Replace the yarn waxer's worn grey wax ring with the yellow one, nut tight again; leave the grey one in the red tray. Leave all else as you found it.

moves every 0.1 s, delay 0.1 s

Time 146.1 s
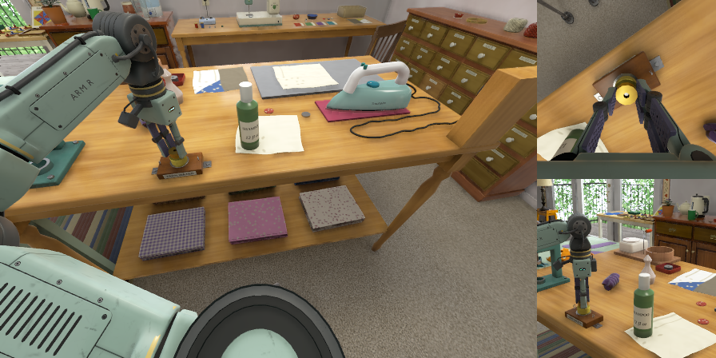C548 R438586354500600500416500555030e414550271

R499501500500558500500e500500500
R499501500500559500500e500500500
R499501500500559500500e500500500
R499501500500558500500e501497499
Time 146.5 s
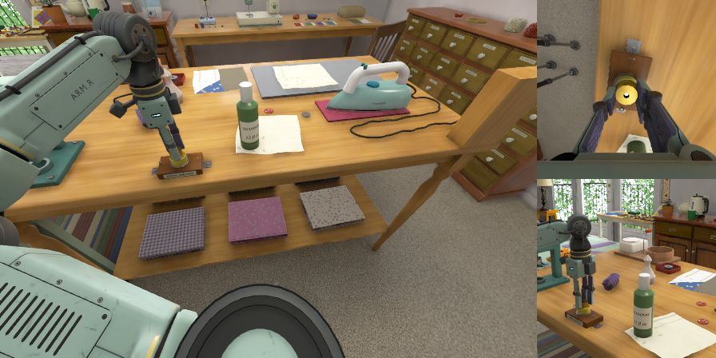C548 R438586354500600500484500599030e414550271

R499501500500559500500e500501501
R499501500500555500500e499503501
R499501500500536500500
hold
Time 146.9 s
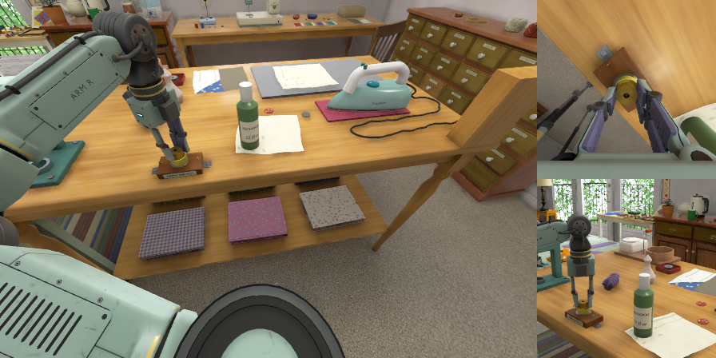C548 R438586354500600500557500582032e414550271

R499501500500504501500
hold
R499500501500504500500
R499500501500522500500e501498501
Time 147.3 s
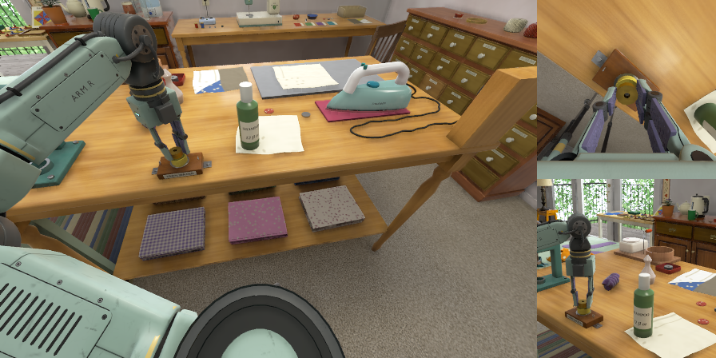C548 R438587354500600500563500578031e414550271

R499500501500542500500e502493498
R500500500500553500500e500499499
R500500499500552500500
R500500498499534500500
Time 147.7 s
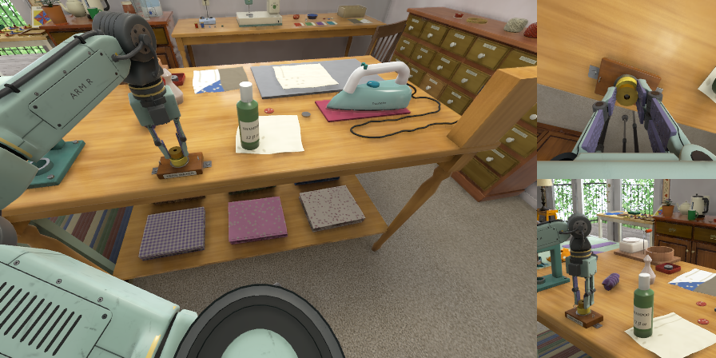C548 R438586354500600500595500531031e414551271

R500500499500515500500
hold
hold
R500500501500501500525
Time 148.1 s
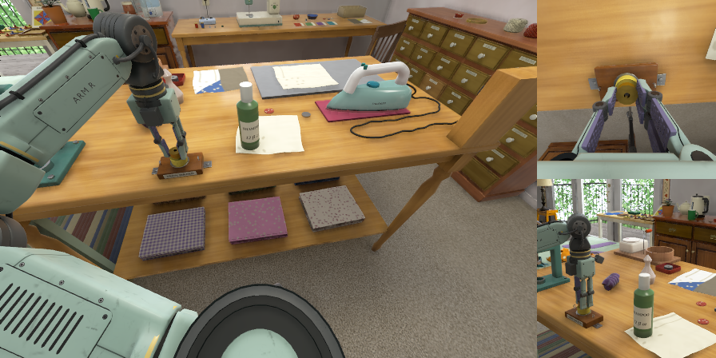C548 R438587354500600500599500511031e414552271

hold
hold
hold
hold
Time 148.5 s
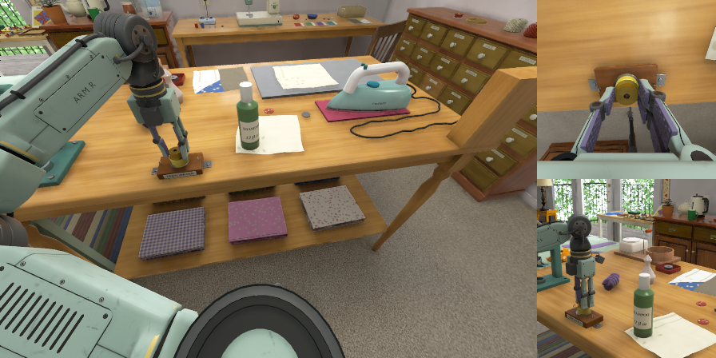C548 R438587354500600500599500510045e414552272

hold
Re501496498
R500495500
R500489499
